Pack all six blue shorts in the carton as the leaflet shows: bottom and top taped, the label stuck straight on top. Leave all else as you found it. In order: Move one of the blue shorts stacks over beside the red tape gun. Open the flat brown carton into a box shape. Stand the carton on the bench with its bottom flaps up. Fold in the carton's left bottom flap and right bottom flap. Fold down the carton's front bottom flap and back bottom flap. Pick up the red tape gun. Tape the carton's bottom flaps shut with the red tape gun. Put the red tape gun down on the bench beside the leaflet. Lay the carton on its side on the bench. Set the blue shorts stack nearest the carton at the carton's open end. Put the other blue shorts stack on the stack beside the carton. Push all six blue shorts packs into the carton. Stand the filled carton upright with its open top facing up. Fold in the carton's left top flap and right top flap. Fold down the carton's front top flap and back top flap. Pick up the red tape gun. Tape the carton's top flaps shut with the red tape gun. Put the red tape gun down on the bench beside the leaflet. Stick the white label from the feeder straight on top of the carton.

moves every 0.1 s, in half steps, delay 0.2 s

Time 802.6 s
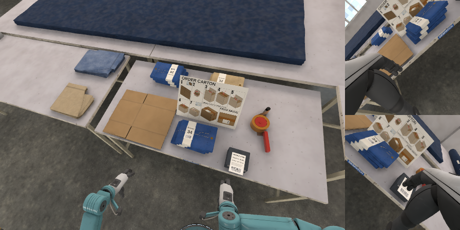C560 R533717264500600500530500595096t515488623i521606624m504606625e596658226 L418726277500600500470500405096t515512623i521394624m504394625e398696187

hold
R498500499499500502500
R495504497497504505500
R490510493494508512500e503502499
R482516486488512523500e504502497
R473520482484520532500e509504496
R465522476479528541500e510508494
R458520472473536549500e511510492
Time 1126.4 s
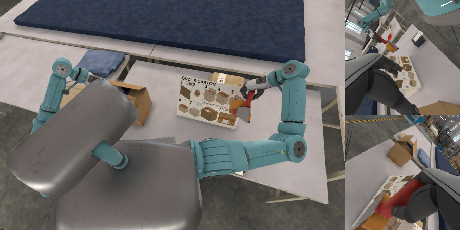C560 R567676368501600503407500537016t515531625i520561625m506563626e576654297 L400660374507598517402504519096t515512623i522395624m504393625e339650325

B521565485
B521564485
B520561486
B519558486
B517555487
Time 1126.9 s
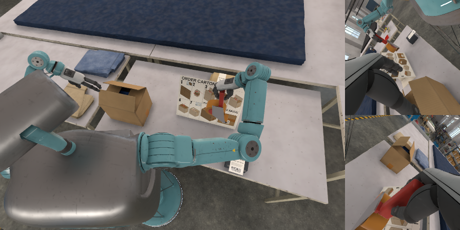C560 R535676370501600503409500542016t515531625i520561625m506563626e540654299 L369660386508598517403504525096t515512623i522395624m504393625e306650340

B516551488
B515547489
B513542490
B511537492
Rt504534485i499481492m499485493 B510531493
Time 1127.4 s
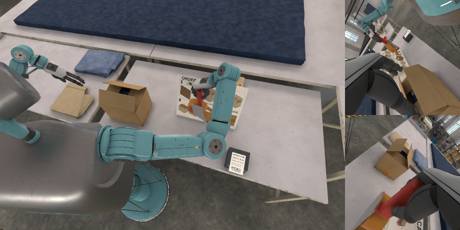C560 R513676373501600503411500546016t515531625i520561625m506563626e518654302 L347660396509598516404504529096t515512623i522395624m504393625e285650352

B508526494
B506520495
B504514497
B503507498
hold
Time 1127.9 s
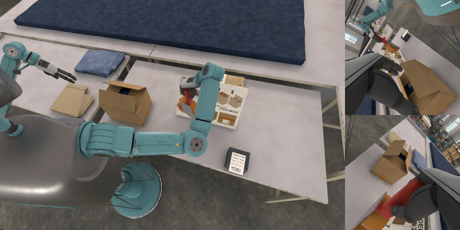C560 R500676375502600503412500548015t517531625i518561625m504561625e500654304 L335660402509598516405504531096t515512623i522395624m504393625e269650361

hold
hold
Rt500534485
hold
hold
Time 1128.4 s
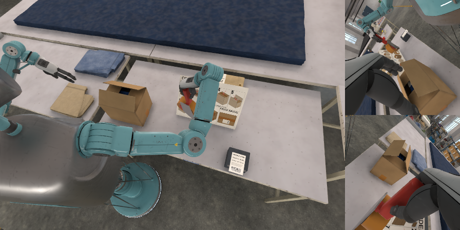C560 R500676375501600503412500548015t518531625i518562625m504561625e500654304 L335660402509598516405504531096t515512623i522395624m504393625e269650361

hold
hold
hold
R497480501e508482497 L499492493
R495458502t499534485i502480492e516462495 L501484485500498500500
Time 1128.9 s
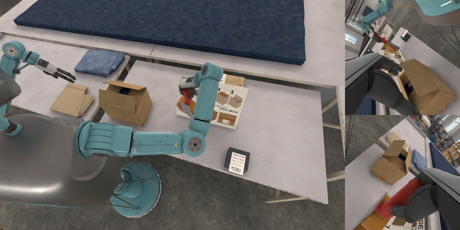C560 R500676375501600503412500548015t517531625i518561625m504561625e500654304 L335660402509598516405504531096t515512623i522395624m504393625e269650361

R487426504e520444501 L503470472497494501500
R477400506e521430508 L507460463496492500500
R466392510501498503500e518426514 L510462462495490502500
R460400513e512430515 L513470466495488502500
R459410515503498504500e506446523 L516474472493486501500
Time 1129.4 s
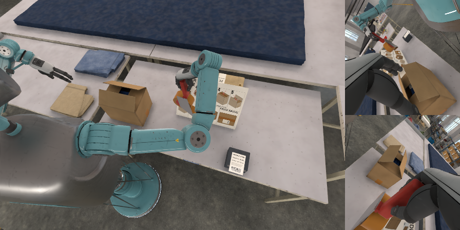C560 R496659376502600502412500548016t516531625i522561625m505562625e504643304 L336653396508599515404504527096t515512623i522395624m504393625e268648361

R457422514 L518480478491484500500
R453428517 L519486480491484500500
R443426520501498503500e486498563 L523488480493482501500
R426418527503496504500e484478566 L530492481490476502500
R410416531504496504500e480468571 L539496481486470502500
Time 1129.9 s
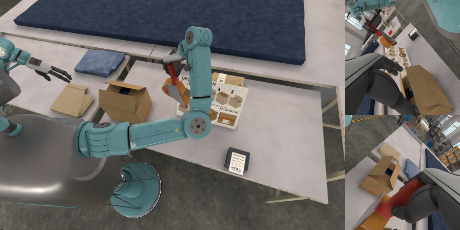C560 R482636381500600503411498546016t516531624i522561625m505562625e504632317 L341647389505600509401504511096t515512623i522395624m504393625e268645363

R401420533504496504500e474466574 L544502484487466500500
R395430534502496505500e469460574 L547508488487466500500
R390438536502496505500e462464575 L550514490485464499500
R386448539504496506500e453474575 L555516494486464497500
R383456540505496507500e447480574 L558520496488462496500
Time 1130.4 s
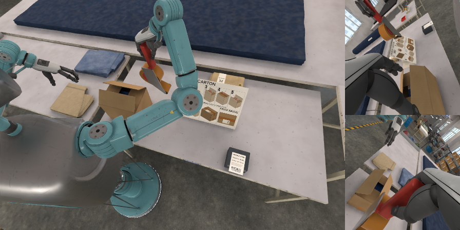C560 R456617390496600504410495543016t516531624i522561625m505562625e496623337 L353648384503600497402502480096t515512623i522395624m504393625e274645368

R382468539504496506500e447478565 L558526496488462496500
R379480540502496505500e441482562 L562530498488462494500
R379484544504496506500 L563528505488462492500
R378494541504496506500 L563532505490464493500
R379506540504496506500 L564536506491464491500
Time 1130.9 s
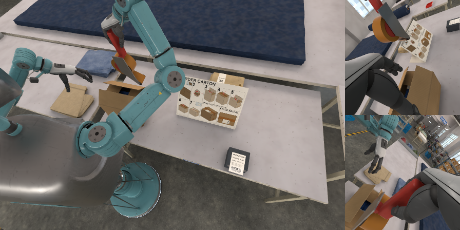C560 R424610401492600505409490539016t515531624i522561625m505563626e480617355 L370655384509599487415501447096t515512623i522395624m504393625e284648371

R379514540504496506500 L567536509492464489500
R381524540504496506500 L566538511492466489500
R383534540504496504500 L563538512493468487500
R388544540504496504500 L563540514494470486500
R392552537504496506500 L563540518494472486500
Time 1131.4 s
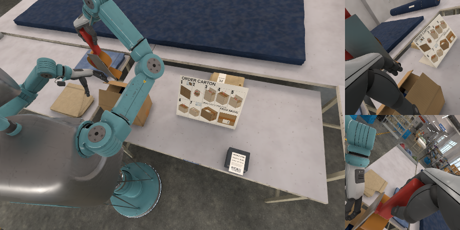C560 R394614411488599507408487536016t515531624i522561625m505563626e464617365 L386664386521596484434502425096t515512623i522395624m504393625e295653372

R396562537504496506500 L561542522496472487500
R403574536504496506500 L557544524496474487500
R409582533504496506500t502533485i498481492e443538511 L553546529497478485500
R418592528e450542506 L549548532497480485500
R428602526503498504500e454548502 L543550535497482487500
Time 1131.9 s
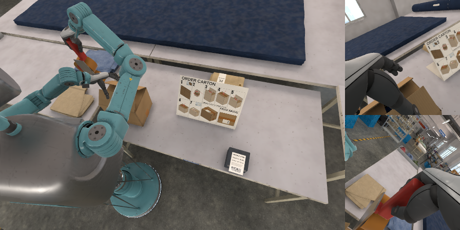C560 R363633421484598508407482531016t515531624i521561625m505563626e442625373 L404676393538591486457505410096t515512623i522395624m504393625e309665368

R441610524503498504500 L536554540498486490500
R454614519503498504500 L529556544500490491500
R467616512 L523556543499492493500
R478600509 L516548539500494496500
R488570505 L508534529502496496500
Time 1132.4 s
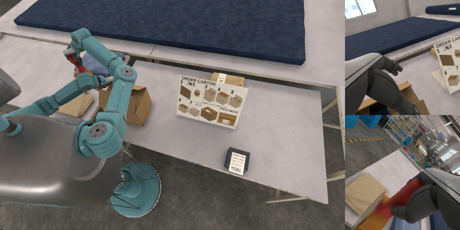C560 R349659426482598509407480530016t516531624i520562625m504563626e432636372 L413689402547587489468506406096t515512623i522395624m504393625e314670364

R495538502 L503520517
R500514500
hold
hold
hold
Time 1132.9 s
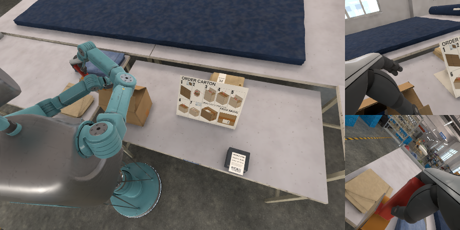C560 R346673427482598509407480530016t516531624i520562625m504563626e429645371 L415695408549586491470507405096t515512623i522395624m504393625e317672362

hold
hold
L503500499
R501496498501498503500
hold
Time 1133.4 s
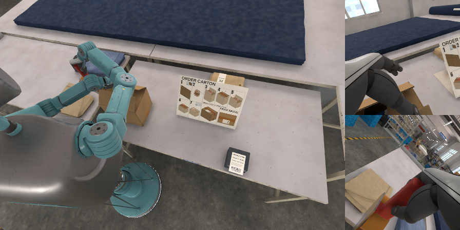C560 R346673427482598509407480530016t516531624i520562625m504563626e429645371 L415695408549586491470507405096t515512623i522395624m504393625e317672362

hold
hold
Rt501533486m500484492
hold
hold
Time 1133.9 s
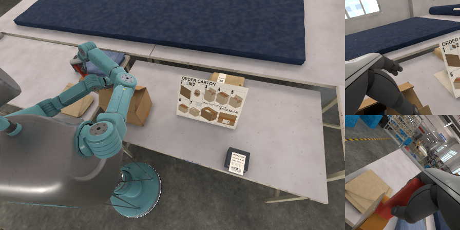C560 R346673427481598509407479529016t516531624i520562625m504563626e430645370 L415695408549586491470507405096t515512623i522395624m504393625e317672362

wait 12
R500498500
hold
hold
L500504500
R503498499 L500514500
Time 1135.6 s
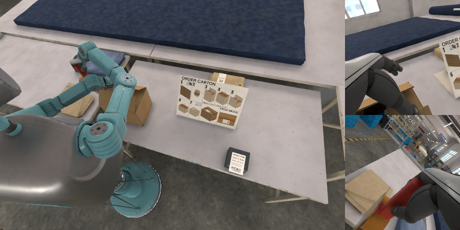C560 R346673427481598509407479529016t515531624i520562625m503562625e430645370 L415695408549586491470507405096t515512623i522395624m504393625e317672362

R508498497497500501500t500533486 L498530499
R513498496496500503500 L498548499
R515500497496500503500 L500560500e497514487
R518500496495500502500 L501566498
R516500495495498502500 L498562499
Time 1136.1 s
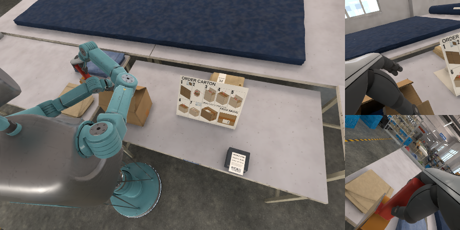C560 R348673426480598507407479529016t515531624i520562625m503562625e432646370 L415703408549586491470507405096t515512623i522395624m504393625e317675360

R516502495 L498556499
R513502496497500501500 L500550500
R513500497498500499500 L499544497m500502501
R510498498498500495500 L499536497m499503501
R507498499498500490500 L500532496t497500500
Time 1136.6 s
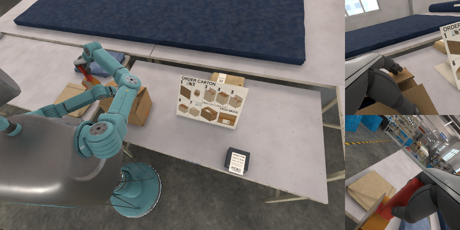C560 R352674425480598504407480529016t515531624i520562625m503562625e434647370 L415715408550586491470508405096t517513622i522395624m505391624e318677357

R504498500496500487500 L500526496m498503502
R502498501493502483500 L500522496496500503500t496501499m497503502
R499496502492502480500
R502498501494500481500i500483493 Lt495502498
R502498501495500484500 Lt495504498m497502501
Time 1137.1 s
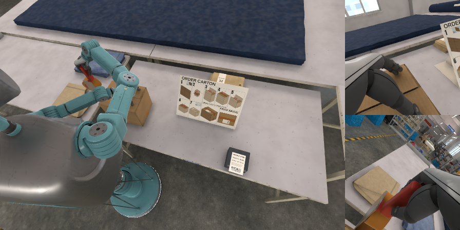C560 R353674425491600500405491530016t514530625i520560624m503561624e430642371 L415718408550586492470508405096t517511623i522395624m505393625e318678356

R504498500496500487500 Lt494505497
hold
hold
R506500501499502493500
R506496501
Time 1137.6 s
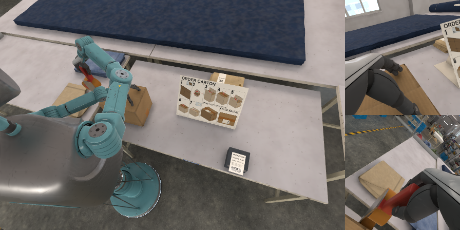C560 R353674425498600497405499530016t514531625i520562625m503563625e427639372 L415718408550586492471508405096t516513622i522395624m505393626e318678356

R506492501
R507486499 Lt495502499m497503501
R507480499 Lm497503500
R507474499498500495500
R509472500499500497500 Lt495502498
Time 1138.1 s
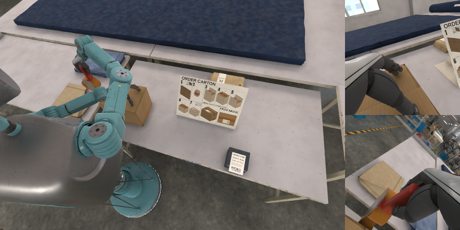C560 R353672425499600498405500530016t514531625i520562625m503563625e427638372 L415718408551586492471508405096t516514621i522395624m504393626e318678356

R517474497500500504500e523490503
R523476494504500511500
R534480490506500519500 Lt495502499
R547482488507500526500
R557488484509502527500
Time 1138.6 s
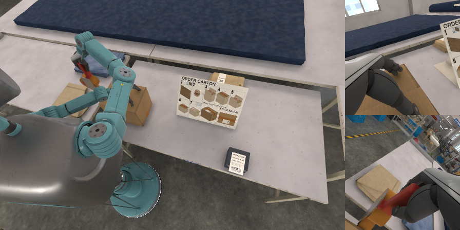C560 R355666424493600499405493530016t514531625i520562625m503563625e432638372 L416718408550586492470508405096t515514621i522395624m504393625e318678356

R564494481509500527500 Lm498503502
R562500480506500523500
R557502484504500518500
R547504488503500513500
R537506489503500508500
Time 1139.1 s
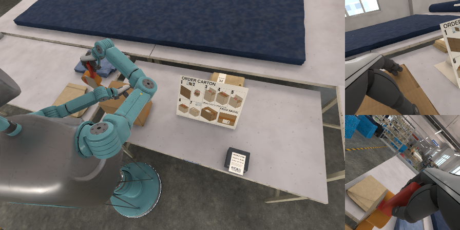C560 R369664420469595507410468529016t514531625i520561625m503562625e454650365 L415718408550586492470508405096t515514621i522395624m504393625e318678356

R529508492
R523508494499500502500
R518506496 Lm498504501
R513504497
R507502499
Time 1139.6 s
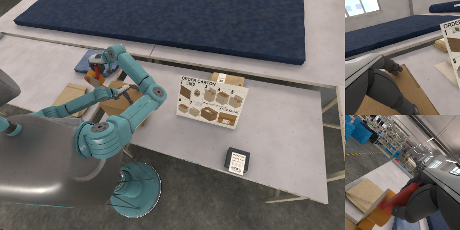C560 R378665417461592510413460528016t514531625i520562625m503562625e463656358 L415718408551586492471509405096t515514621i522395624m504393626e318679356

hold
hold
R506504501499500497500 L496508496
R514504498 L489500490t497501499
R521506495500500500500 L472494477
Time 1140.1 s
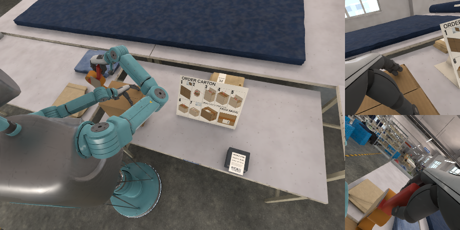C560 R379665417460591510413459528016t514531625i520562625m503562625e464656358 L415718408550586492470509405096t514514621i522395624m504392626e318679356

R524508492501500503500 L449490463t499501499m498505500
R524512492501500503500 L429492450t502499502e419514479
R524512492501498503500 L419494443t503498502m501498499
R527514491500498504500 L414498440t503497502m502496499
R527514491500500504500 L414500440
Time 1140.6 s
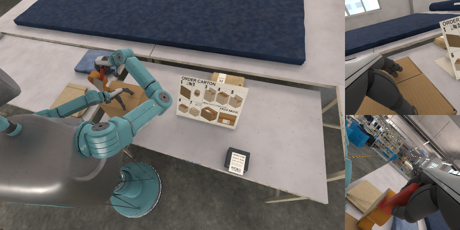C560 R385666415456589511415455528016t515531625i520562625m503562624e468658354 L403717399549586491470507405096t512514622i522395624m502398626e307682353

R531516491502500505500e526510475 L420504446m501498500
R535520489503500508500e527512469 L431510454t501500500
R545526487504500511500 L447516467
R554530482504500513500 L463518479
R559532481505500516500 L479516489
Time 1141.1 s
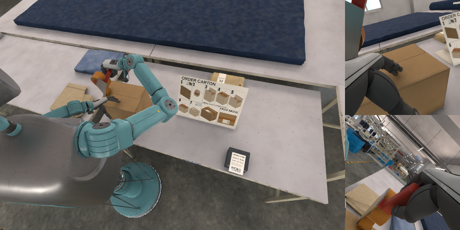C560 R394670412447583514421445526016t515531625i520562625m503562624e475664344 L382718384550586491470507405096t515512623i522395624m504393625e281683340

R561534482505500516500 L487516495m498504501
R557534484503500515500
R552532486503498513500 Lm496507501
R539524489503498508500 Lm496508502
R526518493501500503500 Lm496508502
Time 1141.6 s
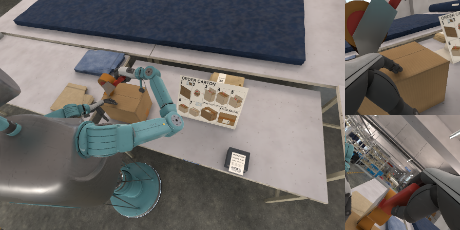C560 R407676408433572518431431523016t515531625i520562625m503562624e479671332 L379719383550586492470509405096t515512623i522395624m508389624e278683337

Lm495509502
R504506500497500496500
Lm494509502
Lm494510502
Lm494510502
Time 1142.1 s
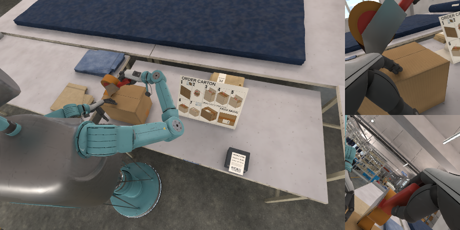C560 R412678406429568519435427521016t515531625i520562625m503562625e479673328 L379719383550586492470509405096t515512623i522395624m507391624e278683337

Lm493510502
Rt500533485i501480493m502485494 Lm493511502
R502502501
R507502499 Lm494511502
R519504494
R537504489
R550504485
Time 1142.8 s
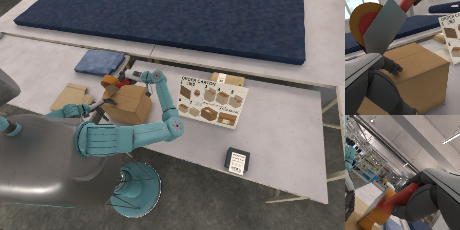C560 R413678406429568519435427521016t515531625i523562625m504563625e480673327 L379718383551586493470510405096t515512623i522395624m504394625e278683337

R557504484
R560502483e531478478 Lm496507501
R560502483e531476478
R561504482
R561504482
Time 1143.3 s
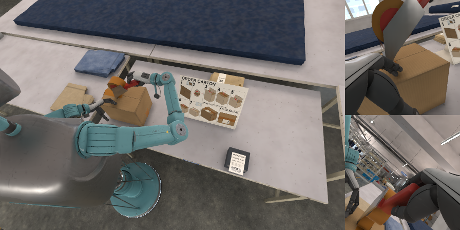C560 R426678402429568519435427521016t515531625i523562625m504563625e486670321 L379718383551586493470510405096t515512623i522395624m503395625e278683337

R561502482 Lm496506502
R560502483
R560502483
R562504484 Lm496506501
R562504484e520476488
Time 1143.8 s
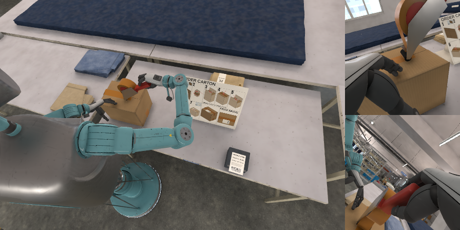C560 R441678397429568519435427521016t515531625i523562625m504563625e490667316 L379718383551586493470510405096t515512623i522395624m503395626e278683337

R557504484e519476489 Lm497505501
R550502485e516480490
R537502489e512484495
R525502495t501533485i497480492
Lm496505501
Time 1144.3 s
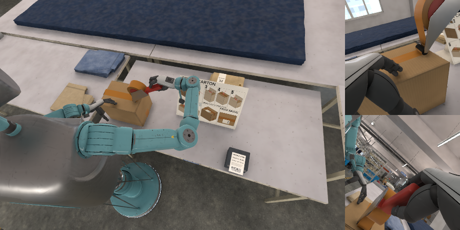C560 R456678392429568519435427521016t515531625i523562625m504563625e493663313 L379718383551586493470510405096t515512623i522395624m504395625e278683337

Lm496504501
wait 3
Lm496504501
hold
R506502501501500498500
R514500498501500503500 Lm496503501
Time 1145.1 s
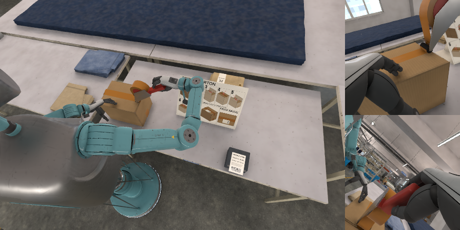C560 R459678391430568519435427521016t515531625i521562625m504562625e494662312 L379719383551586493470510405096t515512623i522395624m504394625e278683337

R525500495503498508500
R536502491506498514500
R533512492506500514500
R522524496504500511500
R504526500504500511500t505534486m501484492
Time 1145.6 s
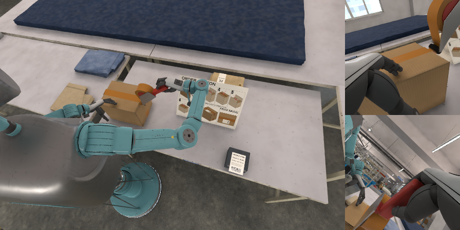C560 R465679390424561521441421518016t513531624i521561625m504563626e493664313 L379719383551586493470510405096t515512623i522395624m504394625e278683337

R492524503503500508500 Lm496503502
R488516505504500511500
R488510505507498517500t506534485
R491506504509498522500 Lm496502501
R496504504507500526500
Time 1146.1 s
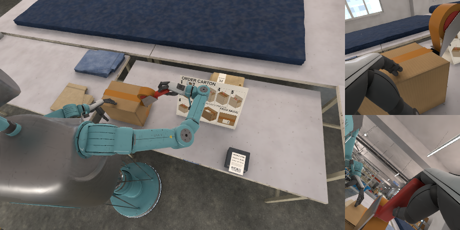C560 R465685390419554522448416516016t512531624i521561625m504563626e490668316 L379718383551586493470510405096t515512623i522395624m504394626e278683337

R499502502506500523500t507534485i499481492
R497502501507500517500
R495500502504500513500i499484493
R494498504
hold
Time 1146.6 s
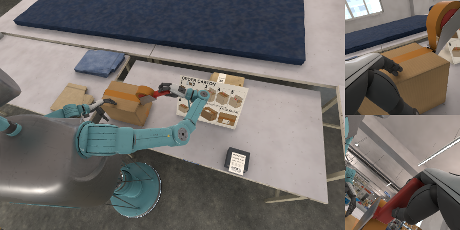C560 R464685390412541525461409511016t513529624i521559625m504561626e485672319 L379718383551586493470510405096t515512623i522395624m504394626e278683337

hold
Lm497501500
Rt508536485
hold
R492500503
R492502503 Lm496502501
R492508503
R493514501
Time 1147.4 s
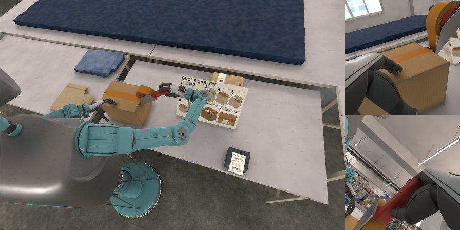C560 R464685390412541525461409512016t513529624i521559625m504561626e485672320 L379719383551586493470510405096t515512623i522395624m504394625e278683337

R493518501
R492522503
R492520503t509537485
R492514503 Lm496502502
R492508503
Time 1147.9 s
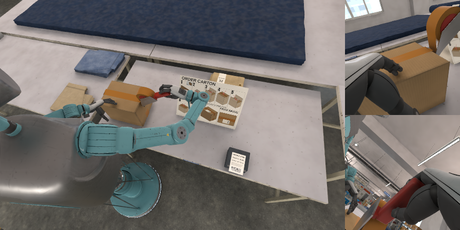C560 R465690390412541525461409512016t513529624i521559625m504561626e484672322 L379719383551586493470510405096t515512623i522395624m504394625e278683337

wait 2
R493498501
hold
Lm496501501
hold
R493498501501498507500
R495498502501498503500t510537484
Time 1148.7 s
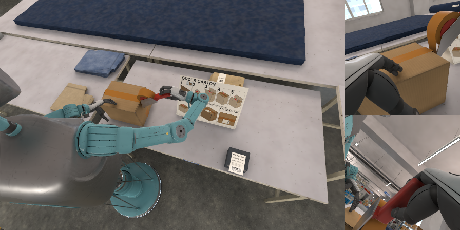C560 R464692390412541525461409512017t514528625i521559625m504561626e483672323 L379718383551586493470510405096t515512623i522395624m504394626e278683337

R497494501499500497500
R500488500495500488500e521488477 Lm496501500
R503478499492500480500
R504470500492500476500t502535485i499481493m501489494 Lm495501500
R503460499491500473500
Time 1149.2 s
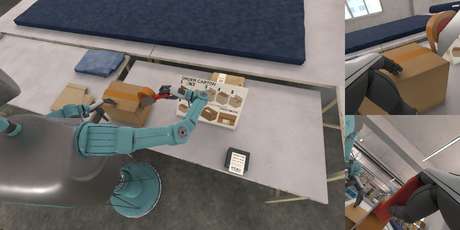C560 R464691390417550523452414515015t521530624i521562625m504558624e485671321 L379719383551586493470510405096t515512623i522395624m504394625e278683337

R500456500490500470500t498535485
R497454501491500469500
R496454503491500469500
R496452503490500470500 L498510499m496502501
R496448503491502473500 L498502499
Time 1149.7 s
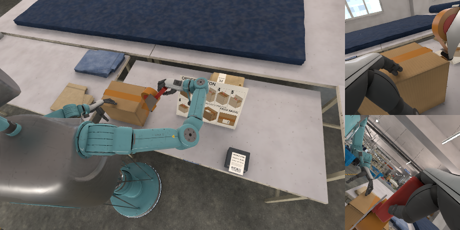C560 R465680390438576517427436522015t521530624i522562625m505558624e496659312 L379719383551586493470510405096t515512623i522395624m504393625e278683337

R493440505492500476500t498535485i498480492m500490494e521450502 L498482499m496502502
R487434504494500481500 L497458496e495486522
R487442504497500487500 L500450496m501500500e495484522
R490458502498500495500 L500460496m503499499
R497476501498500499500t498534485 L501476498m503499499
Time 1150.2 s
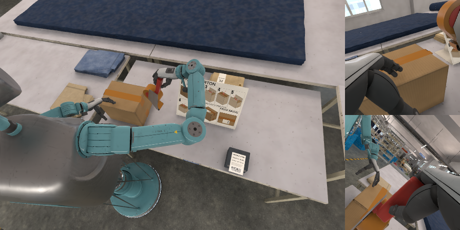C560 R464667390455589511415454526015t520530624i521562625m504559624e501649313 L378713382550586491470507405096t515512623i522395624m500395627e278682339

Lm502499499
hold
hold
hold
hold
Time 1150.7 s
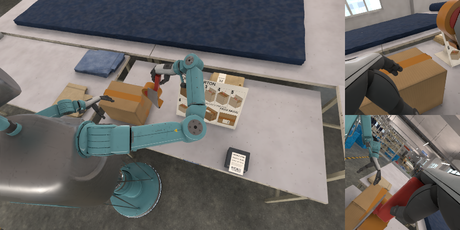C560 R463663391457590510414456527016t517530624i521562625m504561625e501646314 L378709382549586490470507405096t515512623i522395624m504393625e277680341

hold
hold
L501486498
L501470498
L500464500
L500466500
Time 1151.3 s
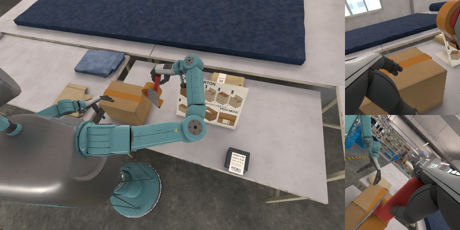C560 R463663391457590510414456527016t517531624i521562625m504561625e501646314 L378707382549586491470507405096t515512623i522395624m504393625e278680342

Rt500534486 L498480499
hold
hold
hold
hold
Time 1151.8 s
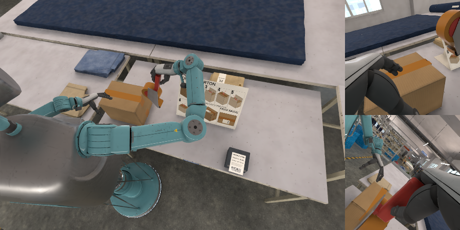C560 R463663391457590510414456527016t516530624i521561625m504561625e501646314 L378701382549586490470507405096t515512623i522395624m504393625e278679344

L500500500
B499499501
B497496503
B494493505
R501498498 B491489508
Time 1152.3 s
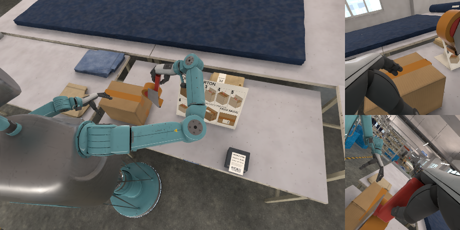C560 R463663391457590510414456527016t515530625i521561625m504562625e501646314 L378701382549586491470507405096t515512623i522395624m504393625e278679344

B488485511
B485481514
B482478517
B479475519
B477472521
